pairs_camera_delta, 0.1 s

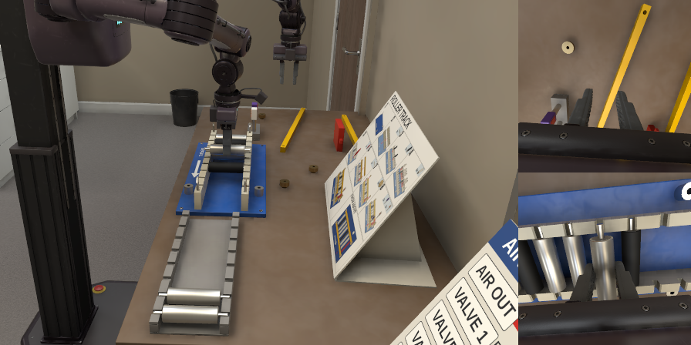R -84 -64 1338, -3 91 41, -1 41 -91, 27. L 100 -316 1729, -3 91 41, 100 3 0, 32. Base. Camera 573, 3 -91 -42

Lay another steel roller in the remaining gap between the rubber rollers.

R: position x=+0 y=+0 z=+3 rotation rx=+0.2 ry=+0.0 rz=-0.1 grip=-27 | L: position x=+0 y=+0 z=-1 rotation rx=+0.1 ry=+0.0 rz=+0.0 | base forward=+0 left=+0 turn_left=+0.0
